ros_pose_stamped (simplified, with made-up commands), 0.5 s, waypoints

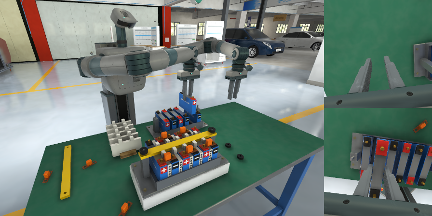R 477 179 189, 0 0 -100, -27 -96 0, 27. L 641 420 177, 0 0 -100, -27 -96 0, 32. Base. Camera 1059 -518 538, -69 59 -42, 65 76 -2
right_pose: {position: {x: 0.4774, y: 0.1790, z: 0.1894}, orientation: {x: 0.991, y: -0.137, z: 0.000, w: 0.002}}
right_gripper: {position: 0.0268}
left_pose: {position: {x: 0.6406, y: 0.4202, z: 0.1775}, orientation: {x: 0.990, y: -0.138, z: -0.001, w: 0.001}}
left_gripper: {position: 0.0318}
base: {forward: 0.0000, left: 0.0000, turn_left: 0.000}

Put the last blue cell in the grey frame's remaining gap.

right_pose: {position: {x: 0.4778, y: 0.1790, z: 0.1533}, orientation: {x: 0.991, y: -0.137, z: 0.000, w: 0.001}}
right_gripper: {position: 0.0000}
left_pose: {position: {x: 0.6406, y: 0.4193, z: 0.1778}, orientation: {x: 0.990, y: -0.138, z: -0.001, w: 0.000}}
